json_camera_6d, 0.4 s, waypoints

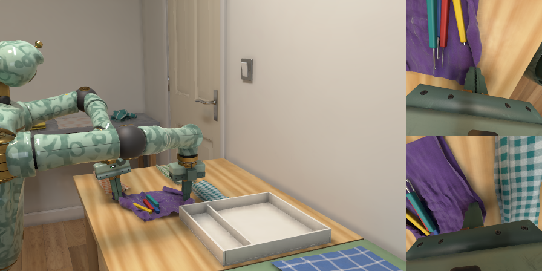R -56 205 1430, -4 95 30, 92 -8 39, 0. L -283 201 1430, 16 97 19, -91 22 -35, 2. Base. Camera 521, -1 -98 -21
{"right": {"position": [-0.056, 0.205, 1.430], "rotation": [-0.394, -0.294, 0.871, 0.918, -0.084, 0.387], "gripper": 0.000}, "left": {"position": [-0.283, 0.201, 1.430], "rotation": [0.382, 0.113, -0.917, -0.910, 0.221, -0.352], "gripper": 0.002}, "base": [0.000, 0.000, 0.000]}

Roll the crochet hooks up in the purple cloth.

{"right": {"position": [-0.065, 0.170, 1.418], "rotation": [-0.393, -0.294, 0.871, 0.918, -0.084, 0.387], "gripper": 0.007}, "left": {"position": [-0.282, 0.203, 1.435], "rotation": [0.334, -0.114, -0.936, -0.910, 0.218, -0.351], "gripper": 0.004}, "base": [0.000, 0.000, 0.000]}
